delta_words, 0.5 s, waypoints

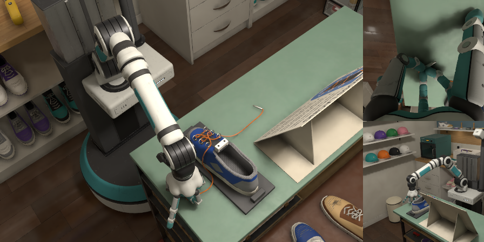R -76 1112 510, 1 100 -1, 98 -1 -18, 3, tips 0 -8 133, 107 -34 135, 7 9 134, -6 7 133, -103 -33 138. Base. Camera 1114, -7 81 58, 100 8 0

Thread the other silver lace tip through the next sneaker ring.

R right 1 up 10 tipaway 0 close 3t500504498i495502504m496495496r503497497l503501502 B500500500
